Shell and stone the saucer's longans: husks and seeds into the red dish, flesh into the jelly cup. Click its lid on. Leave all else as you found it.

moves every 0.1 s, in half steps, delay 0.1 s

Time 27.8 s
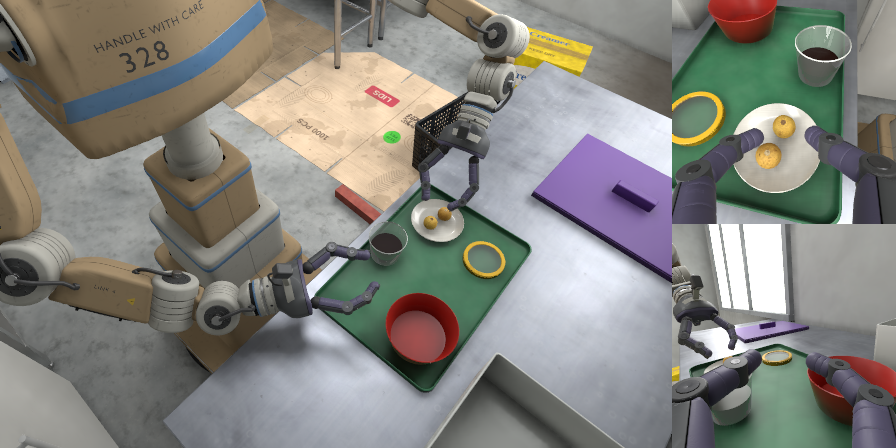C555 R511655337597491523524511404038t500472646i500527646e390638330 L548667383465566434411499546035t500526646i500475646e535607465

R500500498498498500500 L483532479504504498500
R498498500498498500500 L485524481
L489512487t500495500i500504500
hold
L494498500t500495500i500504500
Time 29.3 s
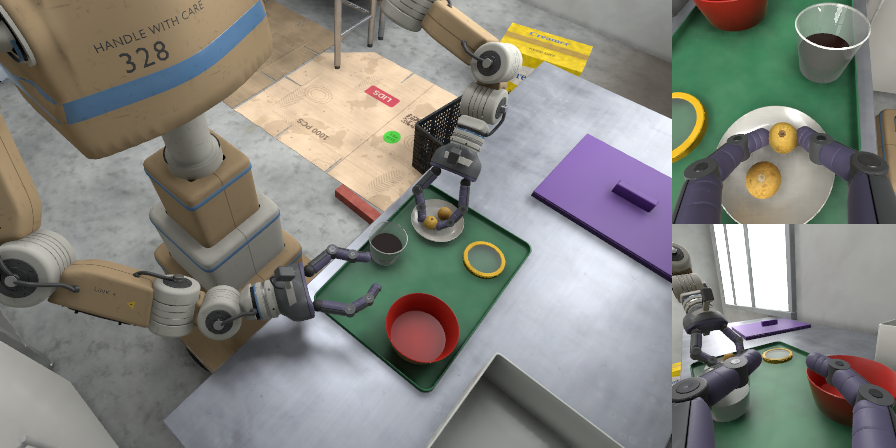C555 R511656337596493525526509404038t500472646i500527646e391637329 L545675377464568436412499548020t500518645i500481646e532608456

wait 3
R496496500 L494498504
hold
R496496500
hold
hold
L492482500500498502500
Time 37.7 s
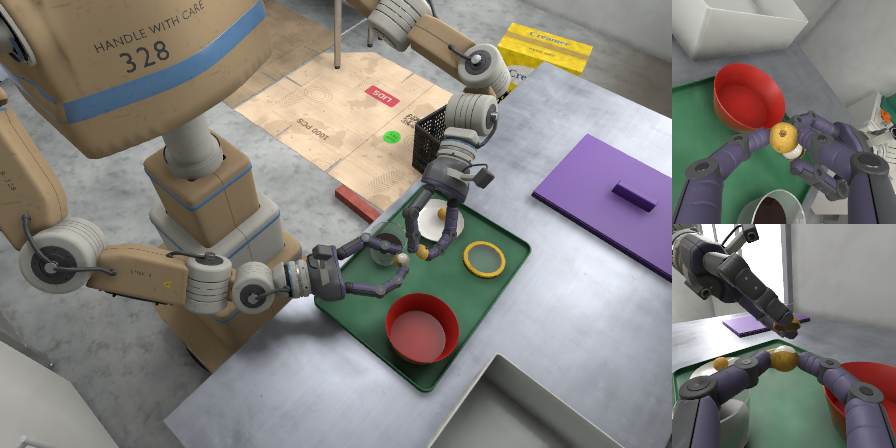C555 R523657342598502519519509402020t500482646i500519646e400636333 L533651344467548419420440497021t500518646i500481646e525612446

R471500458496530534500 L493522448505488460500
R471500458496532536500 L493522446507488457500
R473502458496532534500 L495522446509490457500
R473502458494530534500 L495522448511490457500
R474508464494528532500 L495524452512490461500
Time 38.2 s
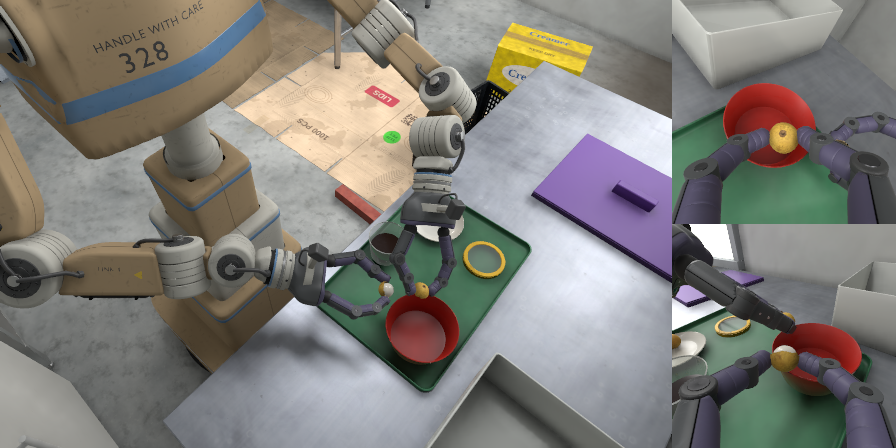C555 R516659330595531492490507401020t500482646i500519646e393635328 L533658330494560420405472486021t500518646i500481646e518616439

R477520477496524526500 L496526462508492469500
R481532491497518518500e512500505 L496526474507494478500
R485546509499510510500 L499526490503496488500
R487554519 L498526498502498494500
R489550523 L498524504
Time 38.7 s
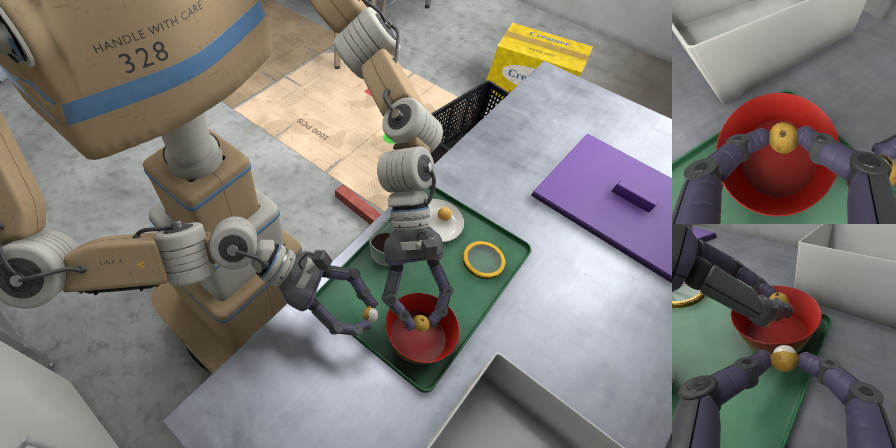C555 R511666324584549475471500404020t500482646i500519646e394635328 L533665321513565425402496480021t500518646i500481646e511614429

R491534517 L498516504
R495520510 L498508504
hold
L498496504
hold
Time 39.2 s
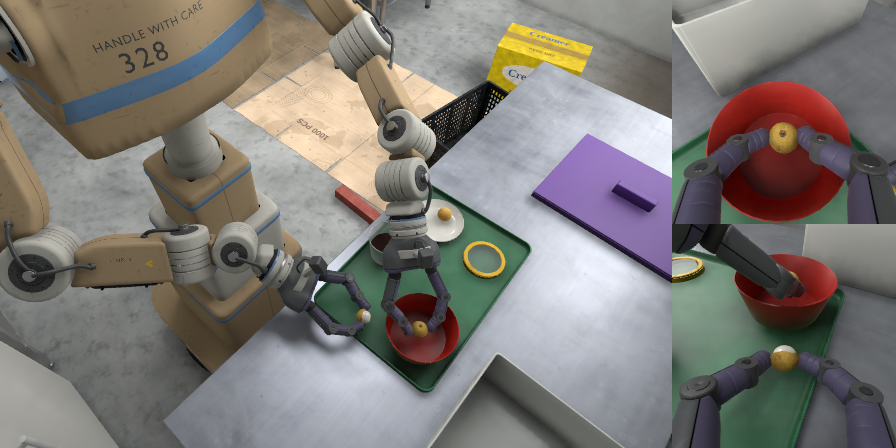C555 R509675328583549474471500404020t500482646i500519646e393638332 L533670321514565425402497479021t500518646i500481646e509615428

hold
hold
L500496506
R500496504
hold
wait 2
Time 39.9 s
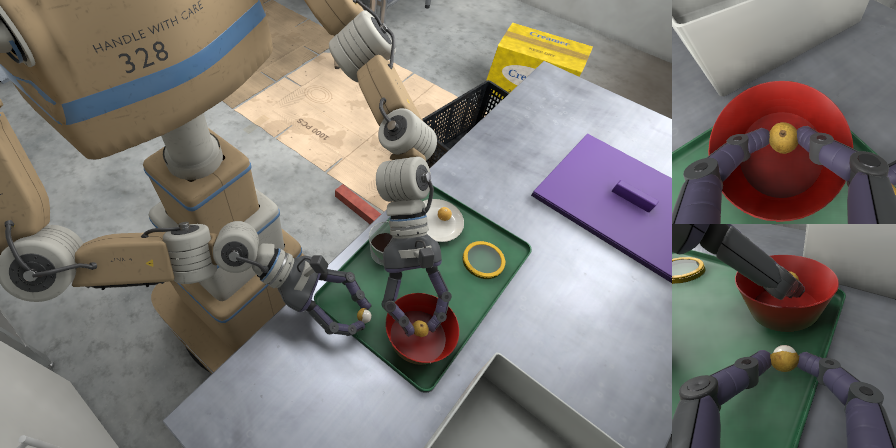C555 R509675328583549474471500404020t500482646i500519646e394638332 L533670321514565425402497479021t500518646i500481646e509615428

Lt500496499i500506498
Lt500499500i500501500
Lt500502500i500498500
L498496504t500504500i500496500
Lt500505500i500496500
hold
Lt500503500
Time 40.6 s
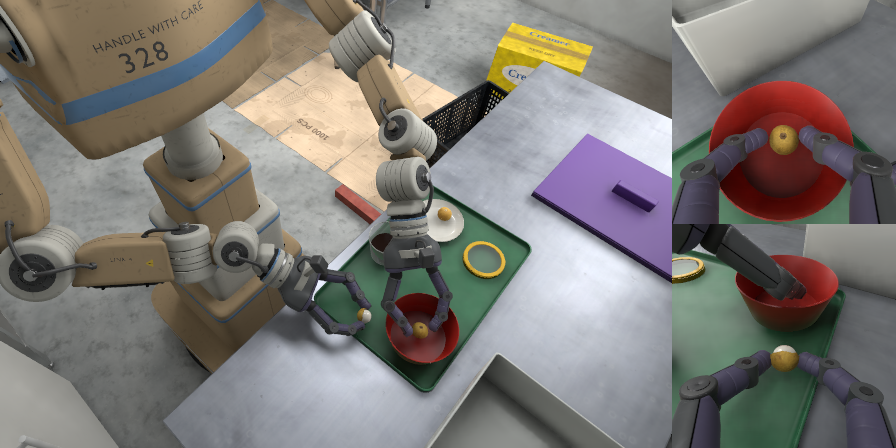C555 R509675328583549474471500404020t500482646i500519646e394638332 L533670321514565425402497479028t500522646i500478646e509615428

hold
R502498502500500504500 L498490504i500499500
R508498500503500510500 L498478504
R512498497505500520500 L498468506
R516498497510500529500e552476499 L499464510500502498500
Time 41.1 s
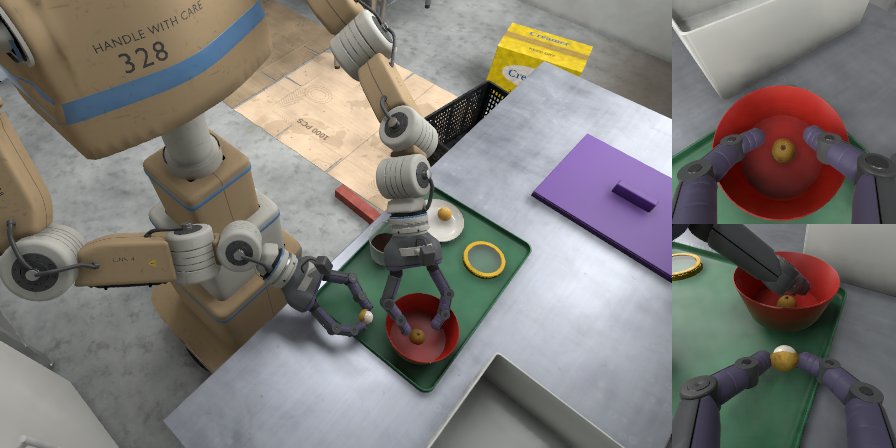C555 R510675327581553475471500404020t500482646i500519646e395637332 L533667321514565425402497479033t500525646i500475646e510615428

R514496497512500539500 L499468514498504498500
R512494497513500547500 L497476520498506496500
R504492500513500547500e592466536 L498488530498508494500
R500490504513500541500e585464539 L497494542498512492500
R493486508510498531500 L496494556495516490500
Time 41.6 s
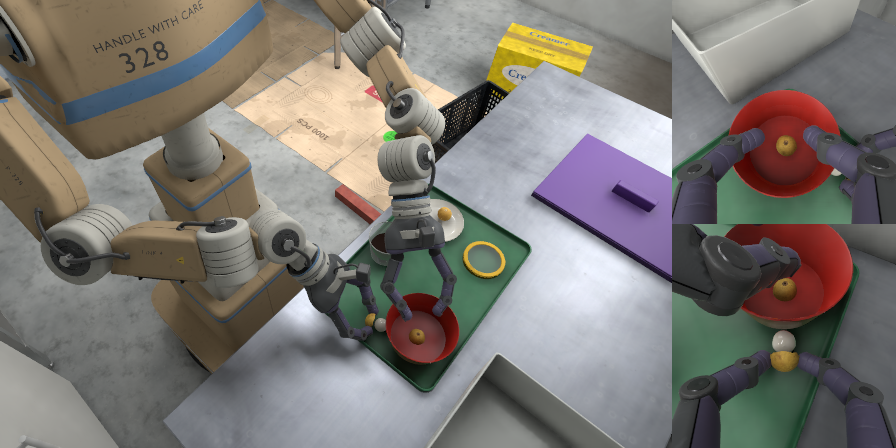C555 R513675326557580482470499405020t500482646i500519646e412631335 L533662325512563424401501484033t500525646i500475646e514616434

R489480511507498520500 L496496564493520486500e534522570
R487466509 L496492564493520486500t500497499i500503499e533516572
R488452505e517494517 L494484557493518488500t500494498i500508498e528508560
R490446503e517496521 L495478546495514490500t500498500i500502500
R492450502 L496476536498512492500t500496499i500506499
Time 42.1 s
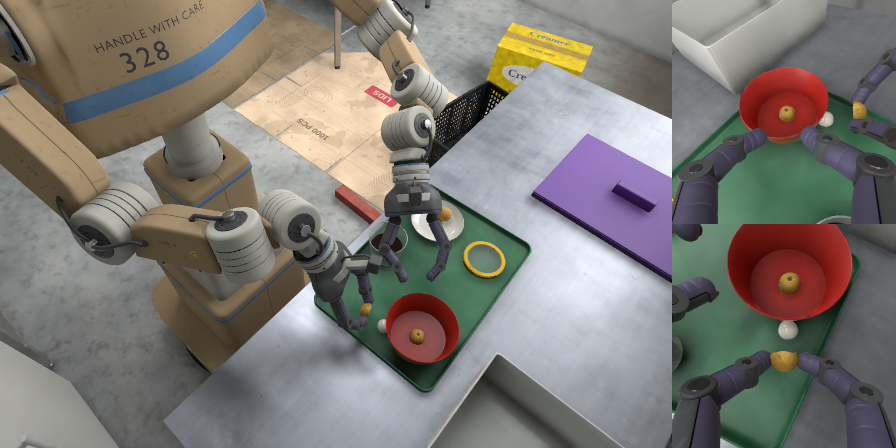C555 R511668328547587486471500404020t500482646i500519646e422627341 L532660341507558419401511500026t500522645i500479645e522622452

R496464500 L497480522498508496500t500502501i500497501
R498480500 L499488508
Lt500503501
Li500498501
L496496500
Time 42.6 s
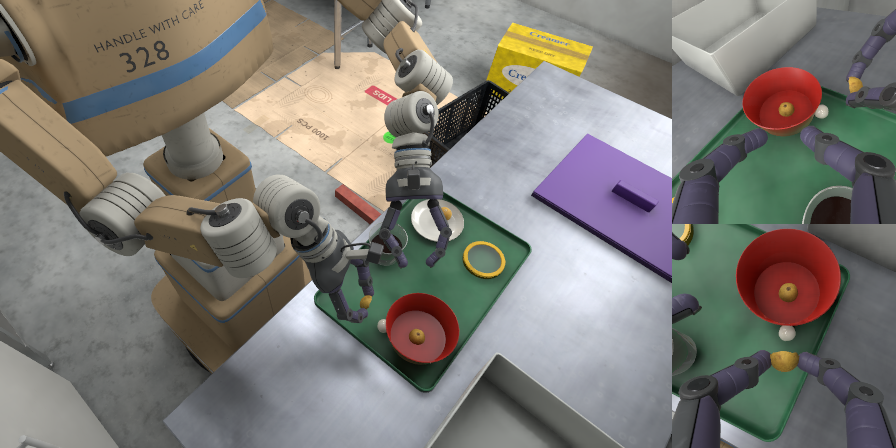C555 R510662328547587486471500404020t500482646i500519646e424626344 L532657344505557418401514504029t500523646i500477646e525622458

hold
hold
R494496500 L496496498
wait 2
L498498500
hold
R498496500
R514496495498500494500i500488497
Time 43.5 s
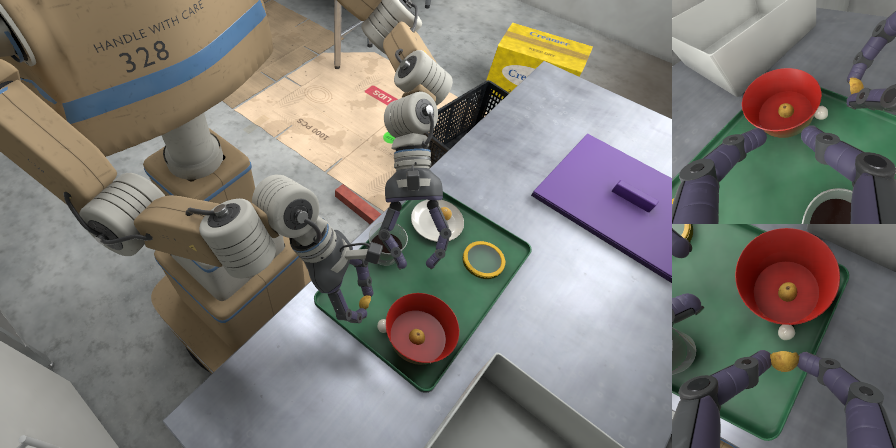C555 R510662328547587486471500404020t500482646i500519646e424626344 L532657344505557418401514504030t500523646i500477647e524622457

R533494488493498488500
R553494479489496481500
R563496476489496477500
R559506476489498477500
R541516481491498483500
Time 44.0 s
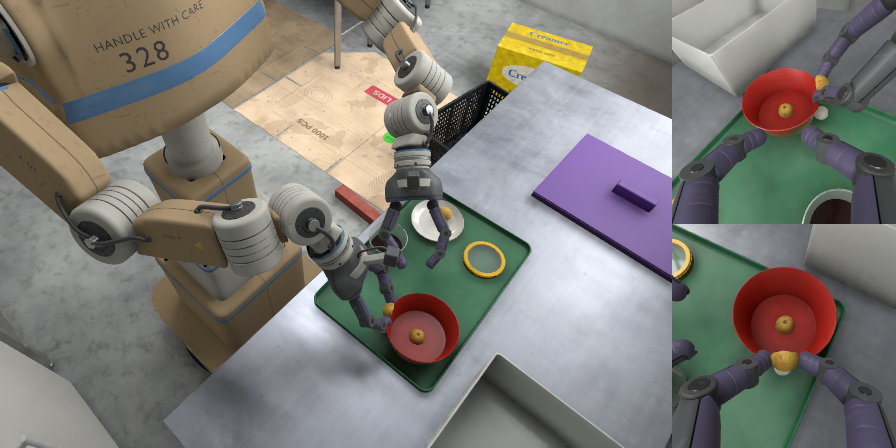C555 R521662324556581482473497404020t500482646i500519647e424622339 L532657344505557418401514504030t500523646i500477647e524622457

R521526489495498488500
R508524496
R500516500498500496500
hold
hold
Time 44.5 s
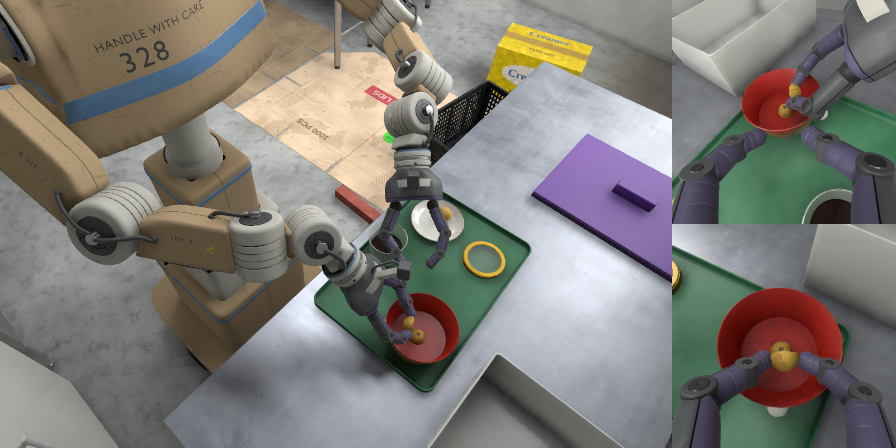C555 R528667321563575479473496404020t500482646i500519647e424622338 L532657344505557418401514504030t500523646i500477647e524622457

hold
Rt500507498i500490497
Rt500502499i500497499
Rt500499500i500501500
Rt500497500i500503500
Rt500496500i500504500
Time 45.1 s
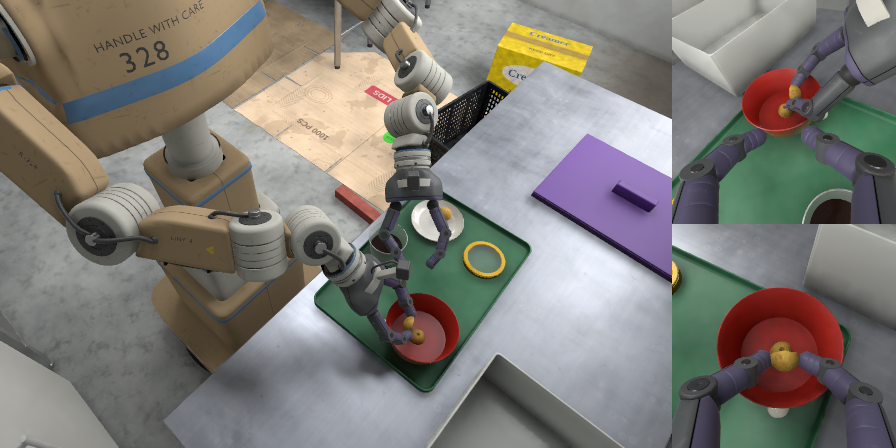C555 R528667321563574479473495404022t500481646i500520647e424622338 L532657344505557418401514504030t500523646i500477647e524622457

hold
hold
Rt500498500
R496492500
R496472500
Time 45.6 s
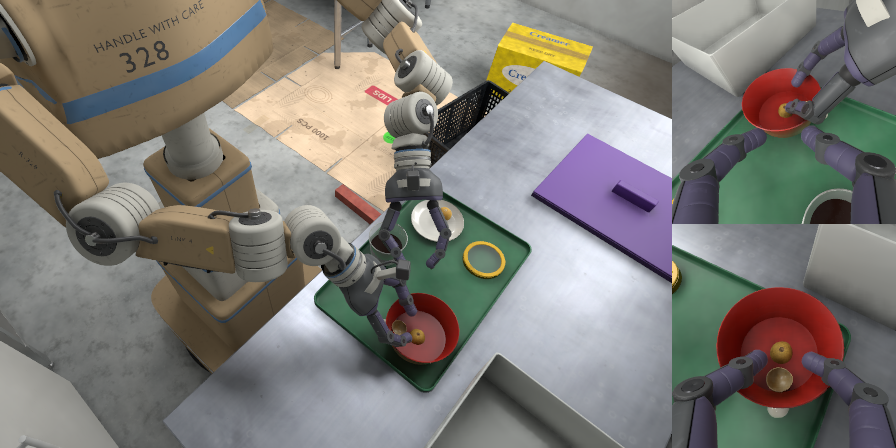C555 R528667321563574479473495404030t500477646i500524647e424622338 L532657344505557418401514504030t500523646i500477647e524622457

R490456503502500500500
R463466514504502502500e483512491
R435492524506504502500e460538495
R429524524506504502500e450548501
R443544520506502502500e454540503
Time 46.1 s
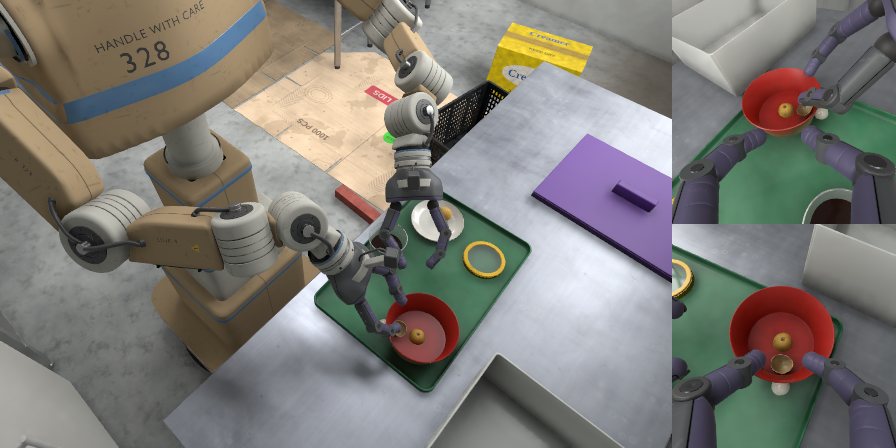C555 R521662324563575480472498404031t500476646i500524647e419626337 L532657344505557418401514504030t500523646i500477647e524622457

R467536512
hold
hold
hold
hold
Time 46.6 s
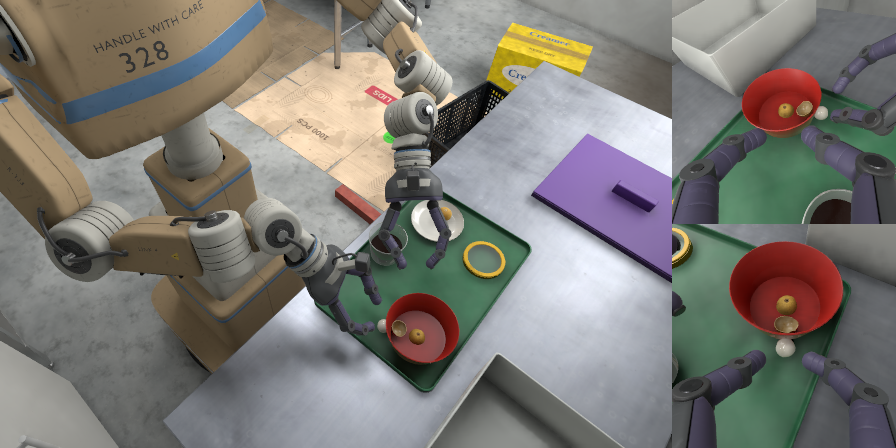C555 R514669326562576481471500404031t500476646i500524647e412632337 L532657344505557418401514504030t500523646i500477647e524622457

hold
R504510498
R510524495
R516530493500498502500
R518530493
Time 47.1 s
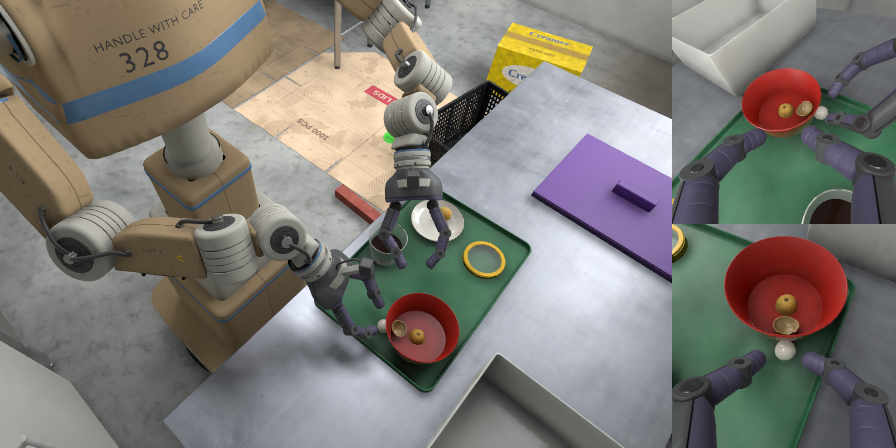C555 R515672326562576481471500404031t500476646i500524647e413632337 L532657344505557418401514504030t500523646i500477647e524622457

R514524495
R508514498t500505500i500494499
R502504500
R498500500
Rt500505500i500495500
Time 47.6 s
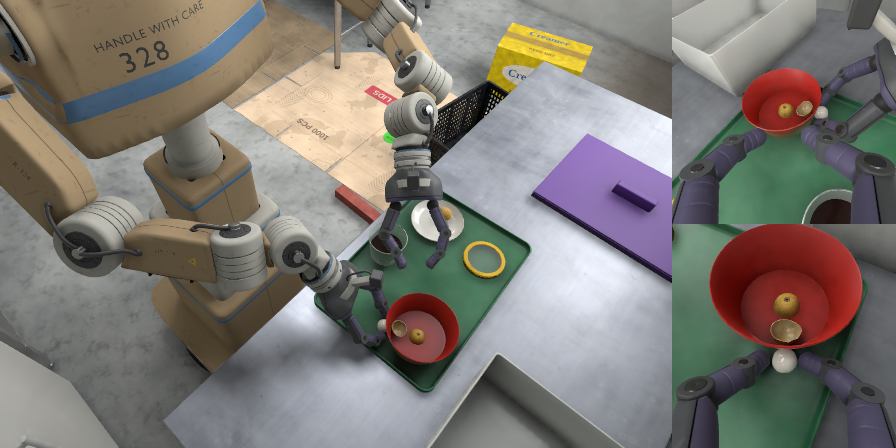C555 R519677324561577482472500404023t500480646i500520646e416630338 L532657344505557418401514504030t500523646i500477647e524622457

Rt500505500i500496500
Ri500496500
Rt500501499i500498499
Rt500504498i500493497
Rt500507497i500488495
Ri500489496
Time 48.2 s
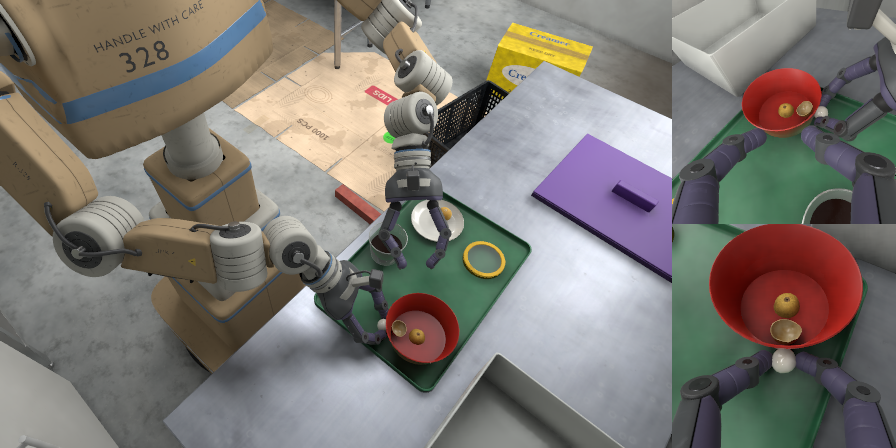C555 R519677324561577482472500404017t500483646i500516646e416630338 L532657344505557418401514504030t500523646i500477647e524622457

hold
Rt500505498i500494498
Rt500504499i500496499
Rt500505498i500494498
Rt500504499i500495499
Rt500505499i500494498
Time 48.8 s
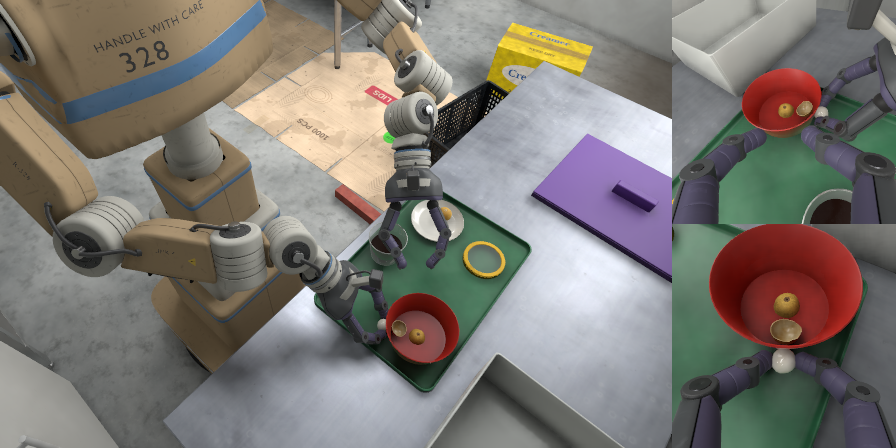C555 R518677324561577482472500404016t500483646i500516646e416630338 L532657344505557418401514504030t500523646i500477647e524622457

Rt500504499i500495498
R496496502t500505498i500493497
R488490505t500506498i500491497
R478480507t500505498i500493497 L496496502
R471466510t500502499i500496499
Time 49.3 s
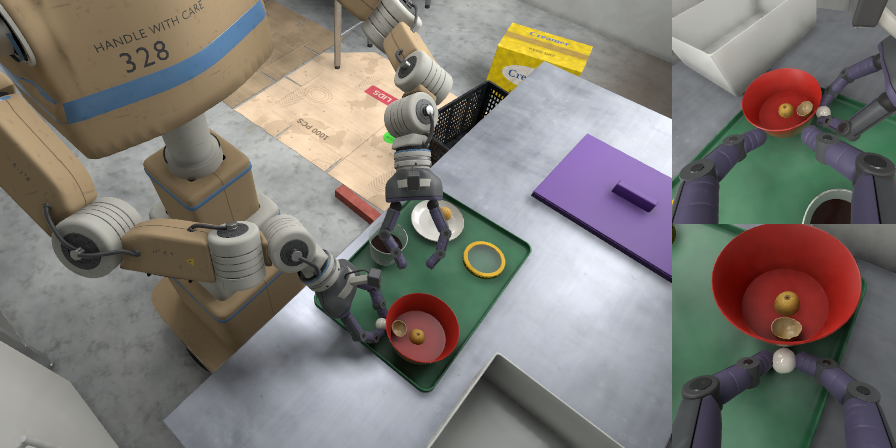C555 R517676325561577482472500404016t500484646i500516646e415630338 L532657344505557418401514504030t500523646i500477647e524622457

R469452510
R474442506502500498500t500503499e496502498 L496498502
R490440501504500496500t500504499i500494498e510492499
R519450491509502489500t500505499i500493498e522482497
R549468485515502485500t500504499i500494498
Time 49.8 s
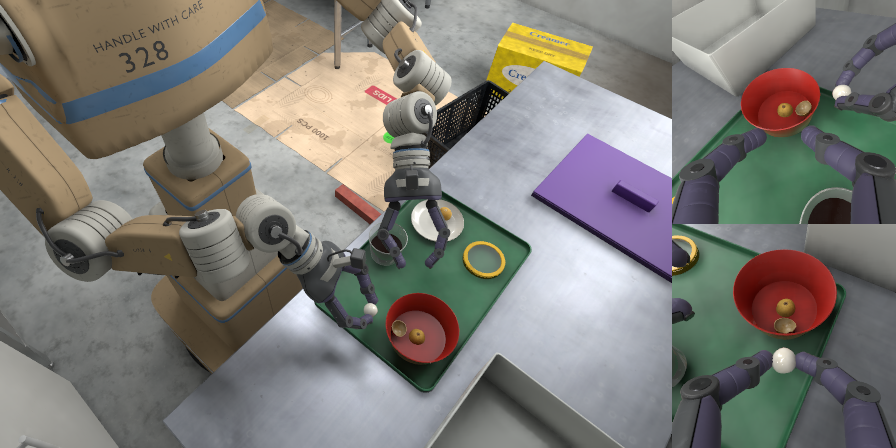C555 R513664326563575483472502404016t500483646i500516646e412633337 L531657344505557418401514504030t500523646i500477647e524622457

R569488478517500481500t500502499i500496499 L498498498
R574502473519500479500t500503499i500495499 L496500492
R563514476515502481500t500504498i500494498 L493506478
R545520483511502485500t500505498i500492497 L492514464
R521520491t500506498i500491497 L495518448
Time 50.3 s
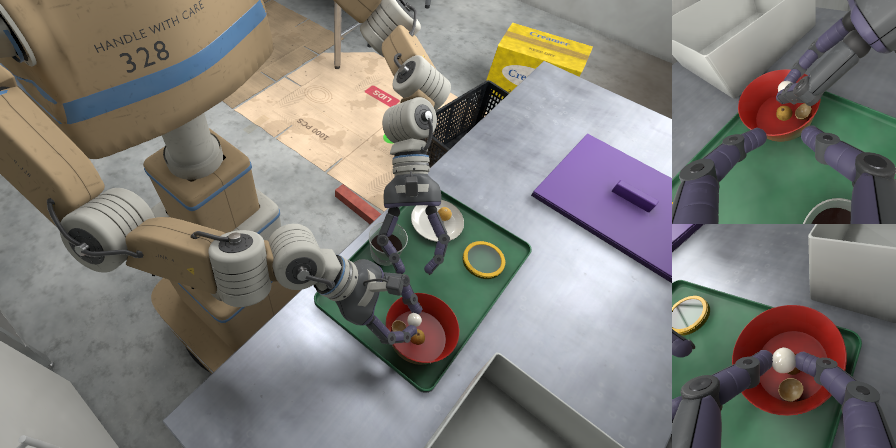C555 R530664321574567493472521406016t500483646i500516646e421625337 L531658341505557418401514504030t500523646i500477647e524622455

R506516496t500506498i500490497 L498520440
R498508500i500492497 L501514446500500498500
R496502502500500498500t500503499i500495498 L503508458
Ri500497499 L503502478
hold
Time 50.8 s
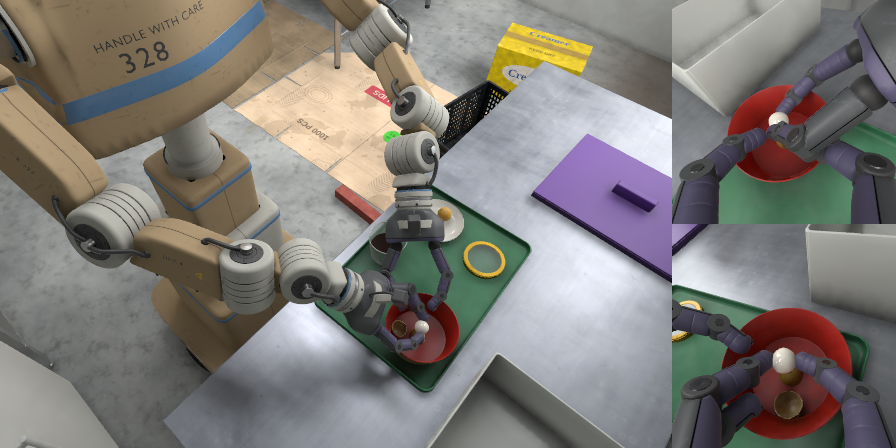C555 R532667320576565494473523407016t500483646i500516646e423623338 L532663327505557418401514504030t500523646i500477647e518619441

Ri500496499
Rt500502499
hold
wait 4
Rt500505499i500492497 L502502496
Rt500506499i500491497 L503510488
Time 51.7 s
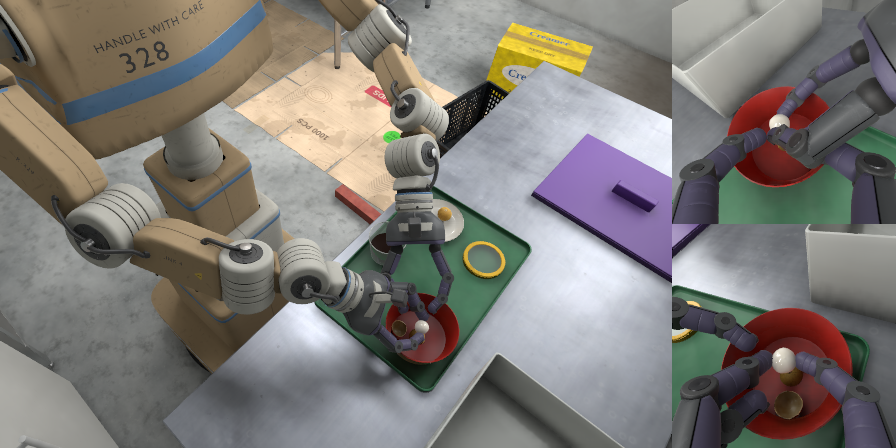C555 R532667320576565494473523407017t500483645i500516646e423624338 L532663327505557418401514504030t500523646i500477647e517619440

L503514480
Rt500506498i500491497 L503514478
L501510482
L499506488t500495500i500505500
L498502496
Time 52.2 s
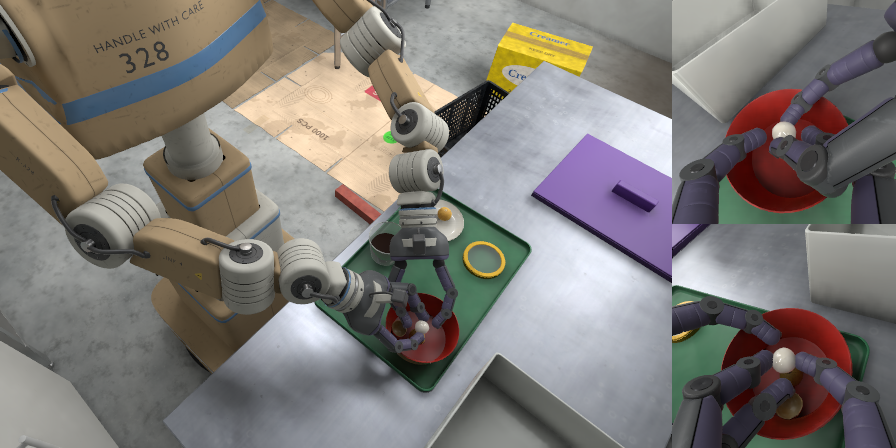C555 R532667319576565494473523407016t500484646i500516646e423623338 L533667322505557418401514504030t500523646i500477647e513615432

Lt500495500i500505500
Lt500495500i500505500
Lt500499500i500505500
Li500505500
Lt500494498i500507497
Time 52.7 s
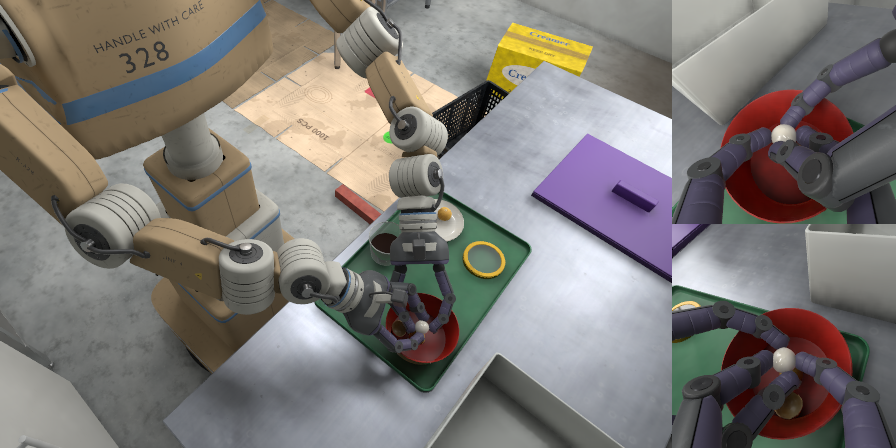C555 R532667320576565494473523407016t500484646i500516646e423624338 L534668321505557418401514504019t500518647i500483647e512615431

Lt500488496i500514494
Lt500483493i500520490
hold
Li500520491
hold
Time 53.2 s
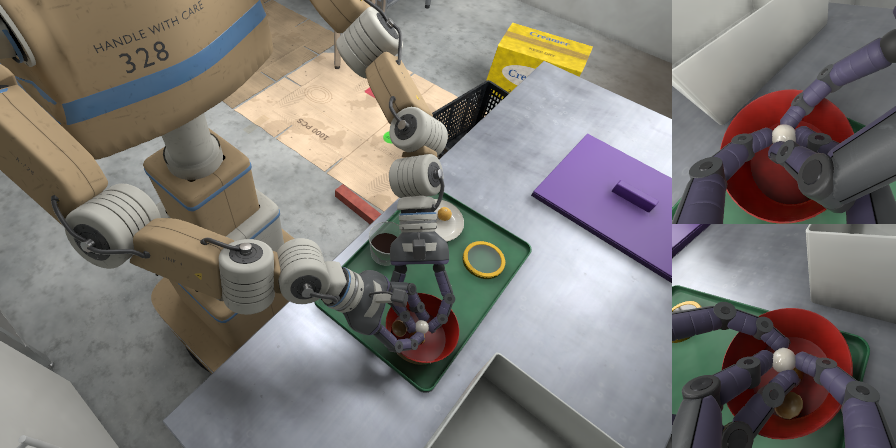C555 R532667320576565494473523407016t500484646i500516646e423624338 L534668321505557418401514504015t500516646i500485646e512615430

hold
hold
hold
L496494506
hold
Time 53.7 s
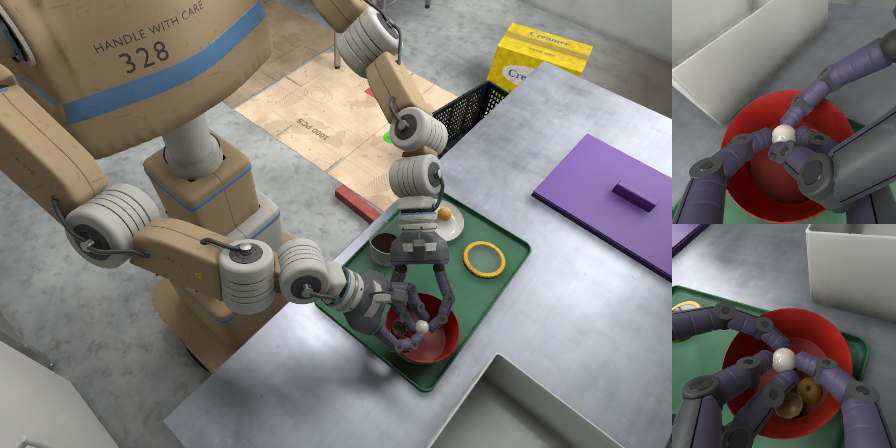C555 R532667320576565494473523407016t500484646i500516646e423624338 L534668321505557418401514504015t500516646i500485646e512614430

L496494506
Rt500508497i500489496
Rt500509496i500487495
Rt500511496i500486494
Rt500512495i500484493
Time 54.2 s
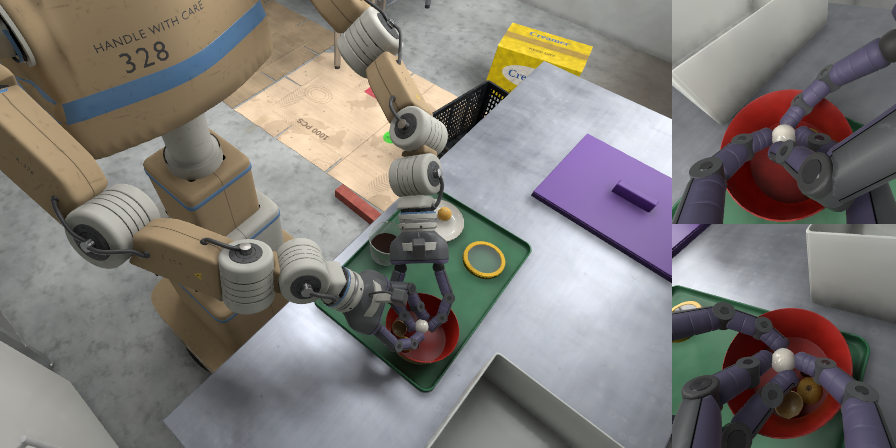C555 R532667320576565494473523407015t500483646i500515646e423624338 L533668321505557418401514504015t500516646i500485646e512615431

Lt500492497i500511496
Rt500511496i500485494 Lt500499500i500501500
Ri500486494 Lt500502500i500498500
Rt500508497i500489496 Lt500504500i500496500
Rt500505498i500494498
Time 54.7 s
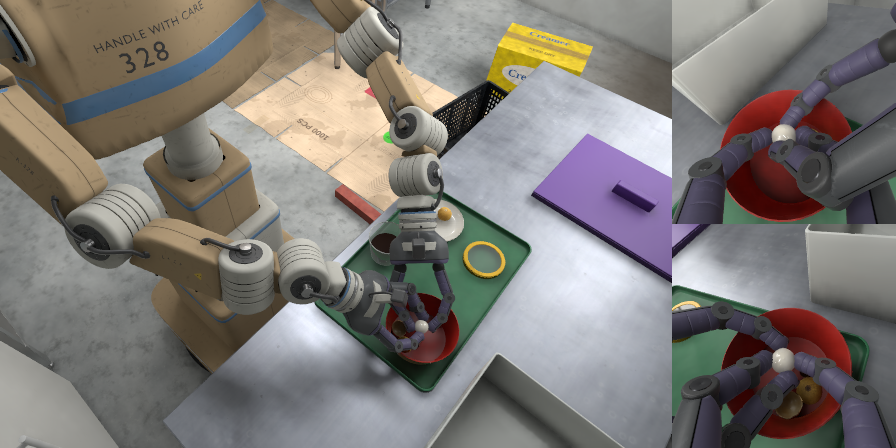C555 R532667320576565494473523407015t500484645i500515646e423624338 L533668321505557418401514504018t500518646i500483647e512615431

Rt500504499i500496499
Lt500501500i500498500
Lt500501500
Rt500504499 L496494506t500501500
L495490514i500499500
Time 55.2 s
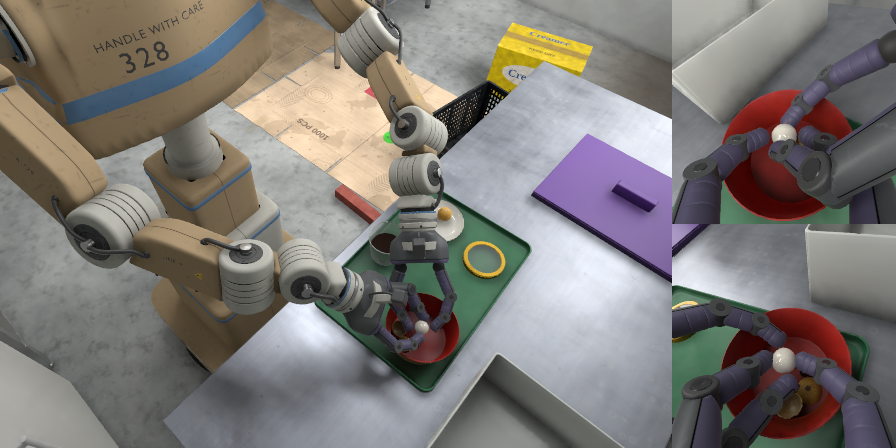C555 R532667320576565494473523407016t500483646i500516646e423624338 L533667321505557418401514504025t500521646i500479647e512615431

L494484524
R498494502 L490478537
R498490502 L489472553
R496484502 L488472567500502500500e536516568
R496478502 L497472580502506502500
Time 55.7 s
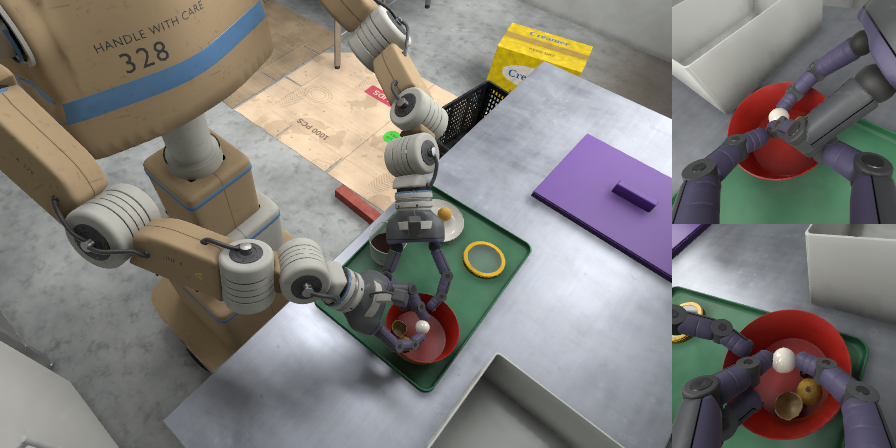C555 R532666320576565494473523407016t500483646i500516646e423623338 L532663330505557418401514504026t500522646i500479647e517620441

R496474502 L512474591504510504500
R496472506 L526476597506514506500
R493474514498498500500 L538480598508520505500
R488476533496494500500 L544484597510522505500t500505500i500495500
R482482557492490499500e484520505 L542492592510522507500
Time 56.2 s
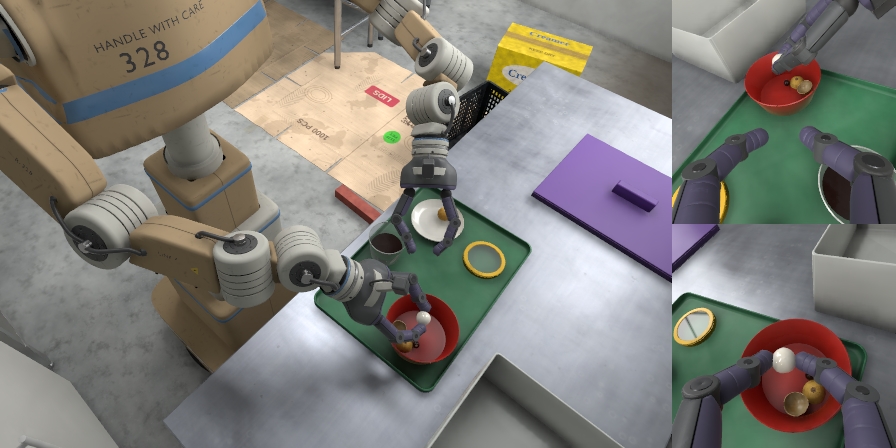C555 R532661321576565494474522406016t500483646i500516646e422624338 L538658354495561421402511516026t500522646i500479647e528619461

R475488582490484497500 L538500588508522507500
R470494602488480497500 L531506584508520507500t500502500
R469494612486480497500t500505498i500492497 L529510578508520505500
R467494614486480497500t500506498i500491497 L529512576508520505500
R470496602488480497500t500507497i500490496e483522517 L524510569506518506500
